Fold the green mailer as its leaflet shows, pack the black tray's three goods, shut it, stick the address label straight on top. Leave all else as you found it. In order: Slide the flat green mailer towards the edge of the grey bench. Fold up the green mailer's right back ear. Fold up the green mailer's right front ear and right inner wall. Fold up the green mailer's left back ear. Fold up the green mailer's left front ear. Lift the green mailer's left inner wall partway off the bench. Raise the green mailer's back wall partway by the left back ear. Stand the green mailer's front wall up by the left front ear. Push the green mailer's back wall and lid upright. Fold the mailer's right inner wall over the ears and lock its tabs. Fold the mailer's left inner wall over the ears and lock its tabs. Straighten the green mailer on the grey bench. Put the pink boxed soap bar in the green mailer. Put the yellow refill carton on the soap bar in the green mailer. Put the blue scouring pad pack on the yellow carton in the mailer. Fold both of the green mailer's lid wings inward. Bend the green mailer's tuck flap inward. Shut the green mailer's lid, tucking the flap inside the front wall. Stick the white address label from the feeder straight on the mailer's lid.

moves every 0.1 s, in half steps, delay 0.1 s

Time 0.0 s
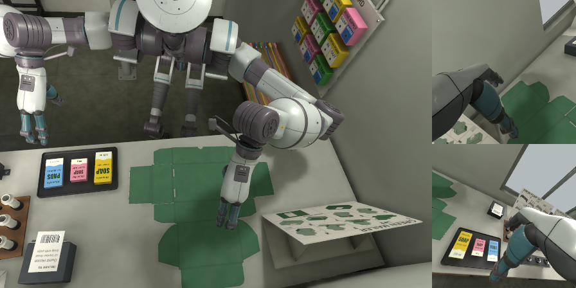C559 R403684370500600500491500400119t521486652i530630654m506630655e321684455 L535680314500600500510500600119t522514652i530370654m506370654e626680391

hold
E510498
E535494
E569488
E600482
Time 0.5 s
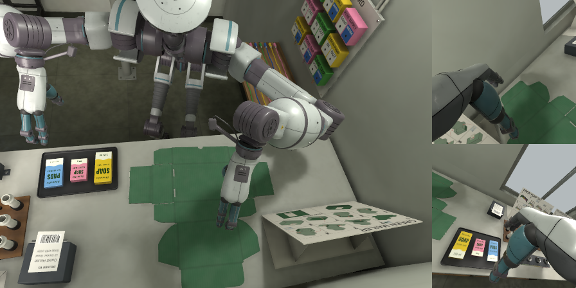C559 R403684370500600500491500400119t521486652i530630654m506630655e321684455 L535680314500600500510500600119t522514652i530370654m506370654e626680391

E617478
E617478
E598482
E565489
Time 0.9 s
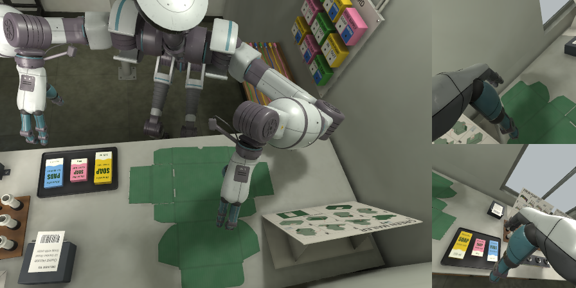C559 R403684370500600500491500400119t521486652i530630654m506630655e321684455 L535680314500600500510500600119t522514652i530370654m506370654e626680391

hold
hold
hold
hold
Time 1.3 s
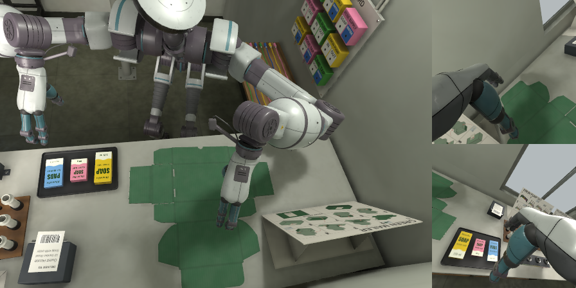C559 R403684370500600500491500400119t521486652i530630654m506630655e321684455 L535680314500600500510500600119t522514652i530370654m506370654e626680391

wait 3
B497497505
B490490514
B482482526
B475476536
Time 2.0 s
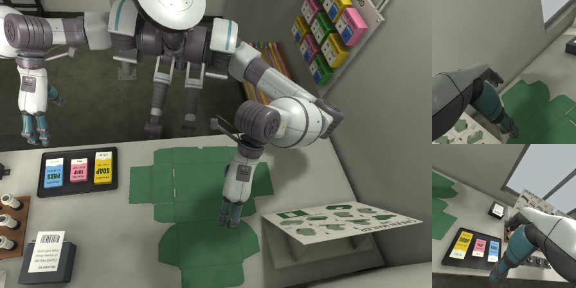C559 R404685369500600500492500400119t521486652i530630654m506630655e321684454 L538681315500600501508499600119t522514652i530370654m506370654e626680395

B471470543
B468467548
B467466549
B469468547
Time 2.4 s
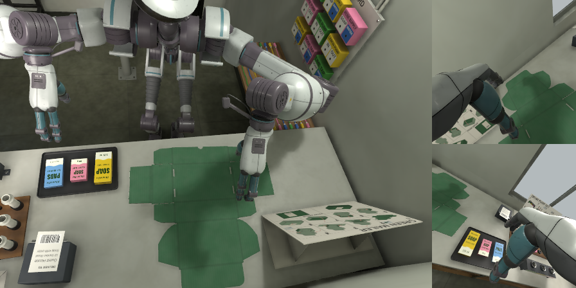C559 R410684373500600500505500400119t521486652i530630654m506630655e317684446 L549680336500600500496500600119t522514652i530370654m506370654e628680425

B473472541
B478478533
B485485523
B493492512
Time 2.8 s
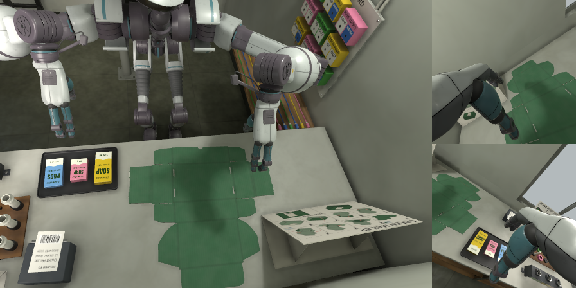C559 R416684377500600500517500402119t521486652i530630654m506630655e315684437 L558679358500600500483500599119t522514652i530370654m506370654e625680456

hold
hold
hold
hold
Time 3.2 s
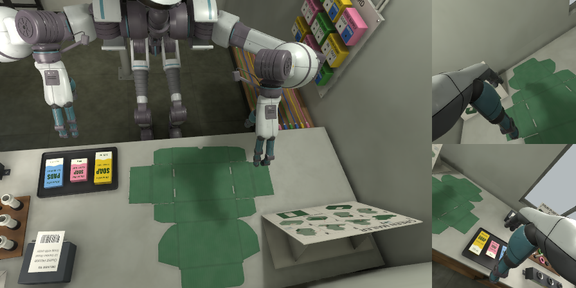C559 R417684377500600500519500402119t521486652i530630654m506630655e315684436 L560680361500600500481500598119t522514652i530370654m506370654e625680461

hold
hold
hold
hold
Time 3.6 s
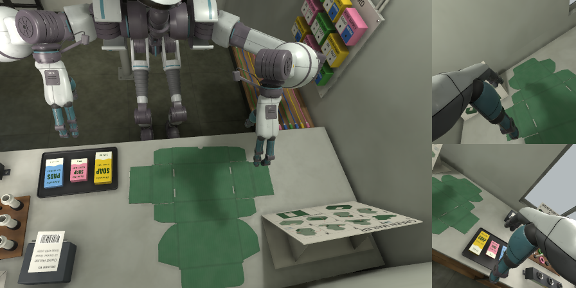C559 R417684377500600500519500402119t521486652i530630654m506630655e315684436 L560680361500600500481500598119t522514652i530370654m506370654e625680461

hold
hold
R500496500 L500496500
R500488500e505500493 L500488500e495506491
R501478502e507496492 L501476502e490506487
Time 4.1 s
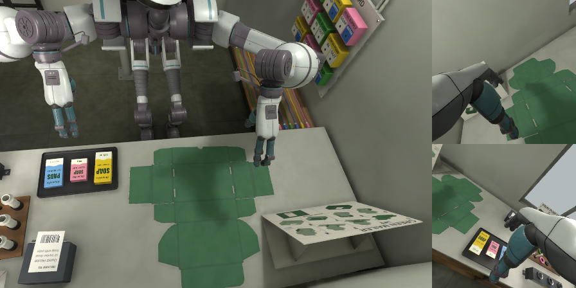C559 R417684377500600500519500402119t521486652i530630654m506630655e315684436 L560680361500600500481500598119t522514652i530370654m506370654e625680460

R501468502e507486492 L499468503e490496487
R499460503e509482491 L498460501e488488486
R498452501e511478487 L498452501e487482484
R499450498e510470490 L500448500e487474489
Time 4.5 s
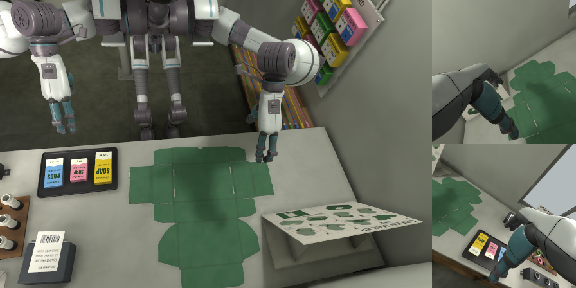C559 R417677378500600500519500402119t521486652i530630654m506630655e317682433 L560673361500600500481500598119t522514652i530370654m506370654e622679457

R500454500498500501500e508468493 L500454500499500498500e489472492
R501456502e505464497 L500456500e490470494
R501454502e507462496 L500454500e490468494
R500454500e505462497 L500454500e491466496
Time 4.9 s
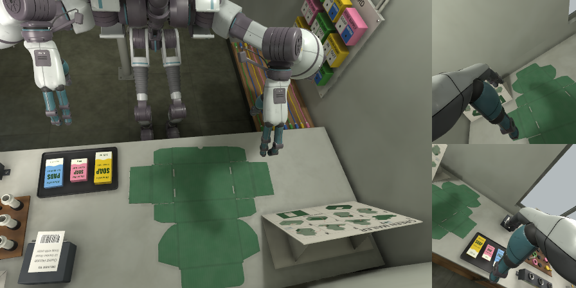C559 R417667378500600499519499402119t521486652i530630654m506630655e318674432 L560662361500600500481500598119t522514652i530370654m506370654e620673456

R499456498e503462498 L500456500e492464498
R500456500e503462498 L500454500e492464498
R500454500e504462500 L500454500e491466496
R500454500e504460500 L500454500e492464498
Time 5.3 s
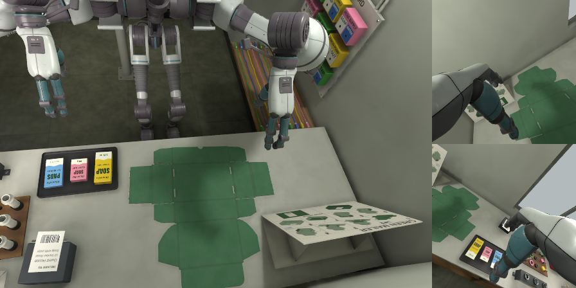C559 R417656378500600499519499402119t521486652i530630654m506630655e319666431 L560652361500600500481500598119t522514652i530370654m506370654e618666455

R500450500e504458500 L500452500e492462498
R501452502e504458500 L500452500e492460498
R500454500e503460501 L498454501e492462498
R500460500e502464503 L498458501e493468499
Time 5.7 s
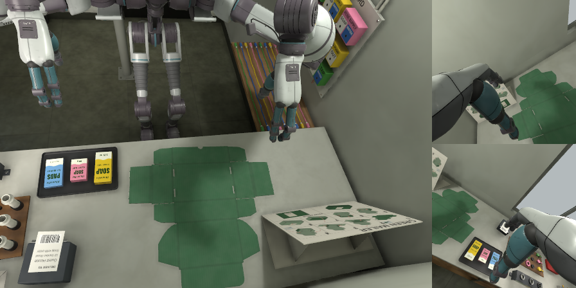C559 R417646378500600499519499402119t521486652i530630654m506630655e320657431 L560641362500600500481500598119t522514652i530370654m506370654e616657454

R500460500e501462506 L500458500e495466503
R500456500e499458507 L500456500e493462504
R501454502e501456506 L500454500e492462502
R501456502e501460506 L500458500e490464503
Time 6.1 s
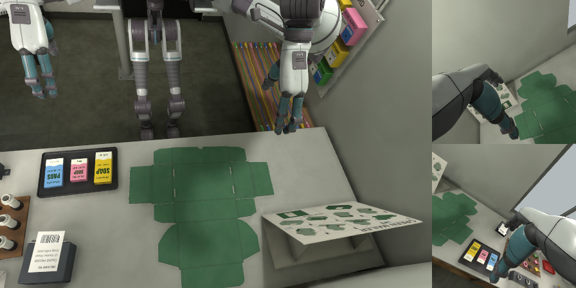C559 R417637378500600499519499402119t521486652i530630654m506630655e321648432 L560632362500600500481500598119t522514652i530370654m506370654e614649454

R500460500e500460509 L500460500e491466505
R499460498e501458511 L500460500e490466506
R499468498e499460514 L500468500e489470509
R501478497e496464518 L501480497e490474510
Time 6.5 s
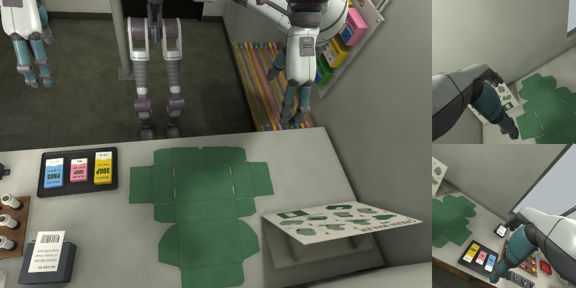C559 R417627378500600499519499402119t521486652i530630654m506630655e322639434 L560622362500600500481500598119t522514652i530370654m506370654e612641455

R502490499e500480512 L500494496e492492507
R501502497502500499500 L500504496e491508496
L501508497503500501500
L501498497
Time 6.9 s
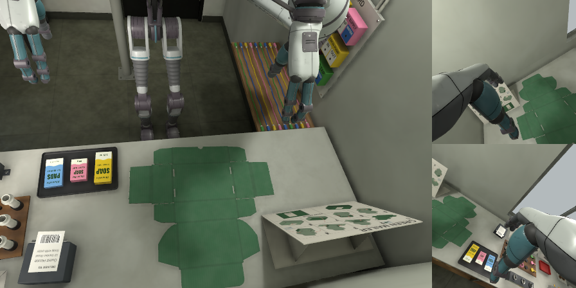C559 R417625378500600500519500402119t521486652i530630654m506630655e321635436 L560621361500600500481500598119t522514652i530370654m506370654e610639456

hold
hold
E499500
E485501
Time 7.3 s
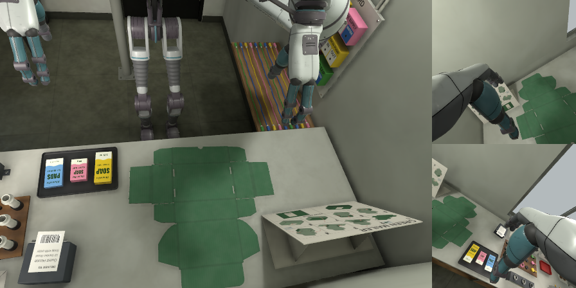C559 R417625377501600500519500402119t521486652i530630654m506630655e321635436 L560621361500600501481499598119t522514652i530370654m506370654e610639455

E457504
E422507
E392511
E373513
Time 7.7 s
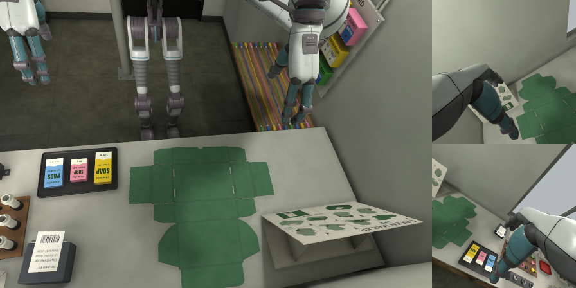C559 R417625377501600500519500402119t521486652i530630654m506630655e321635436 L560621361500600501481499598119t522514652i530370654m506370654e610639455

E370513
E383512
E410509
E446505
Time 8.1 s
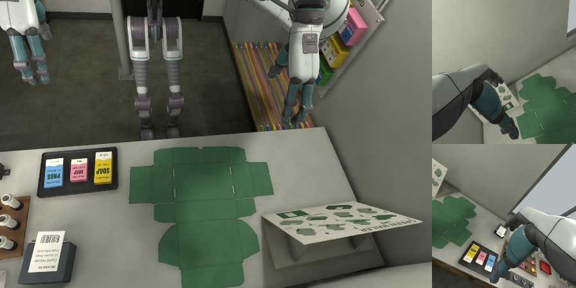C559 R417625377501600500519500402119t521486652i530630654m506630655e321635436 L560621361500600501481499598119t522514652i530370654m506370654e610639455

hold
hold
hold
hold
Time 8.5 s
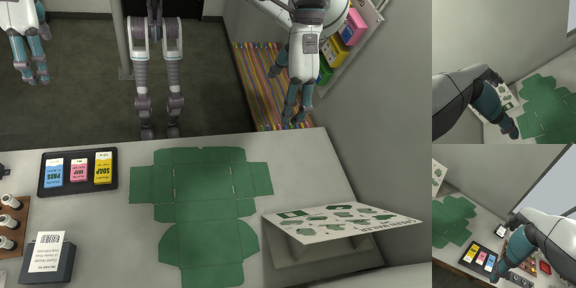C559 R417625377501600500519500402119t521486652i530630654m506630655e321635436 L560621361500600501481499598119t522514652i530370654m506370654e610639455

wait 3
R502500500
R506502503502500498500
R509504508503500494500
R512506510506500491500
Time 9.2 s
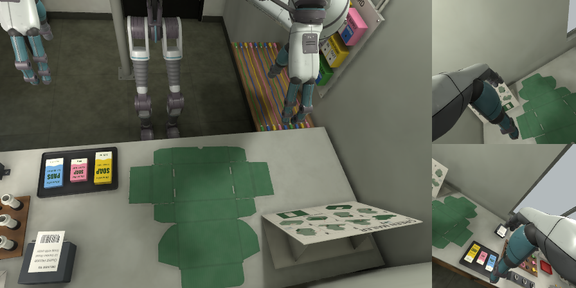C559 R418625378502600501519500402119t521486652i530630654m506630655e322635436 L560621361500600501481499598119t522514652i530370654m506370654e610639455

R516508513508500489500e492498509
R521508516508498487500e492494511
R525508521511498484500e490498512
R528510526514500480500e490502512
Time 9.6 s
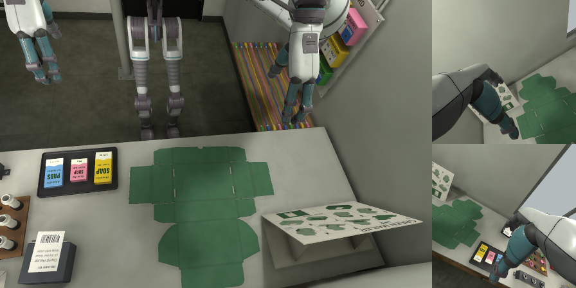C559 R422627381510599507520504402119t521486652i530630654m506630655e320635437 L560620361500600501481499598119t522514652i530370654m506370654e610639455

R531510530519502477500e490504512
R536508535521502474500e486498518
R537506540524502472500e486498520
R538504544526504470500e486500520
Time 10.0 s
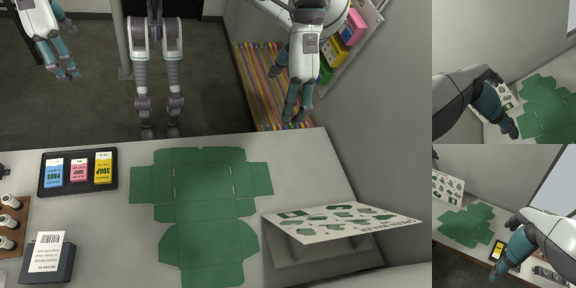C559 R430629389527594520521514403119t521486652i530630654m506630655e318635440 L560621361500600501481499598119t522514652i530370654m506370654e610639455

R540500548531506467500e486498522
R541496551537508464500e483500523
R543488553540510463500e485500524
R541482554544512463500e483502525
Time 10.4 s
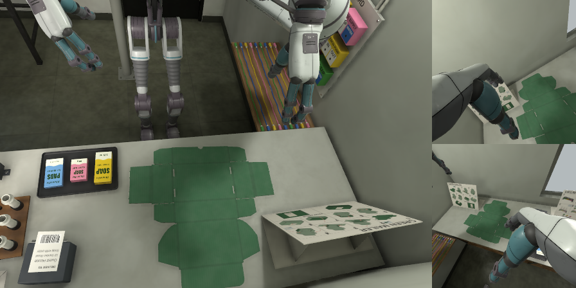C559 R440628400549578539522532408119t521486652i530630654m506630655e315634444 L560621361500600501481499598119t522514652i530370654m506370654e610639455

R539472554548514462500e482496529
R535468551554514461500e480500531
R532458547558516462500e480498531
R529454542564520463500e482498531
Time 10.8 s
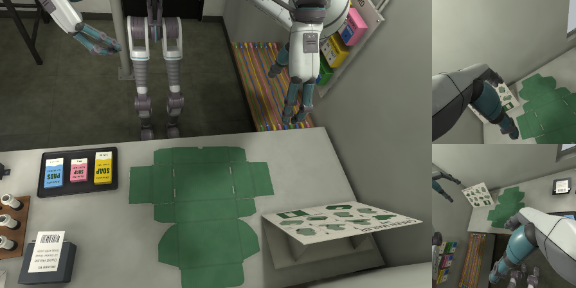C559 R449620413571544555526557422119t521486652i530630654m506630654e312634449 L560620361500600501481499598119t522514652i530370654m506370654e610639455

R524444533568522462500e481496535
R518440524572522463500e481496535
R512440512578522464500e481498535
R506438499582522467500e481496535
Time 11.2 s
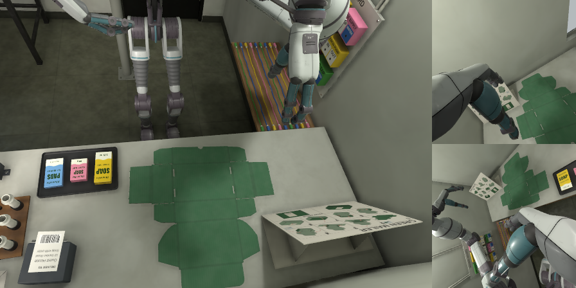C559 R455606419585494553534582454119t521486652i530630654m506630654e308634456 L560621361500600501481499598119t522514652i530370654m506370654e610639455

R499438486584524467500e483492537
R493442474588524468500e483492537
R487446461590522468500
R484448446590522466500
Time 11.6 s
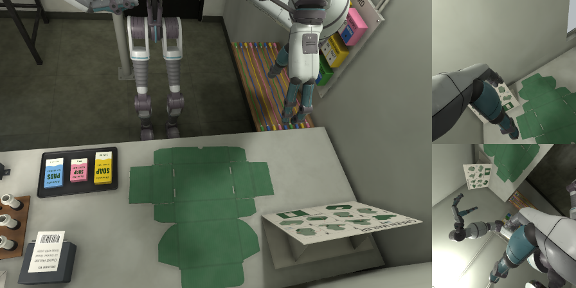C559 R455591414584449518551586502119t521486652i530630654m506630654e304632463 L560621361500600501481499598119t522514652i530370654m506370654e610639455

R482454434590522466500
R480460421588522466500e494496511
R478464412586520463500e500496500
R479472405584520463500e504498489
